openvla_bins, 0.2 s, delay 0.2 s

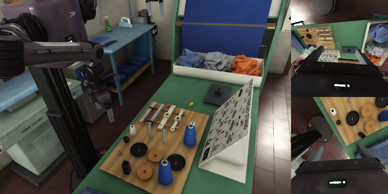R -178 68 819, 9 82 57, 61 41 -68, 110. L 67 -514 1144, 16 94 30, 64 -33 69, 110. Base. Camera 756, -9 -82 -57

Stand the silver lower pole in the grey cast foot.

128 128 128 128 128 128 255 125 156 129 112 169 139 255 128 128 128
